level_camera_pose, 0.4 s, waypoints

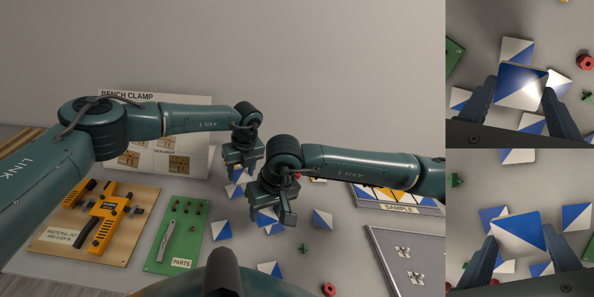R 109 454 251, -1 100 1, -95 -1 -30, 55. L 56 461 387, 0 100 0, 96 0 29, 55. Base. Head 0 42. Camera 574, 0 67 74, 100 0 0
R527613313499600501405499470055 L514615347500600500596500529055 B500500500 E500500

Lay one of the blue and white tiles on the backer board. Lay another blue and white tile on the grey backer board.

R527613313499600501405499470046 L514615347500600500596500529045 B489438422
